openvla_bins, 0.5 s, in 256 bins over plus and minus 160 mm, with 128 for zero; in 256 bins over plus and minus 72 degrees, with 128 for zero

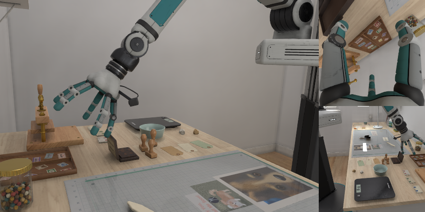R -217 31 688, -58 81 -9, -72 -55 -42, 158, tips 0 -90 147, 86 -28 147, 53 73 147, -53 73 147, -85 -28 147. Camera 294, 3 -98 -18

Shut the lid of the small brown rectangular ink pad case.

162 135 147 124 126 137 255 128 128 128 128 128 128 128 128 128 128 128 128 128 128 128
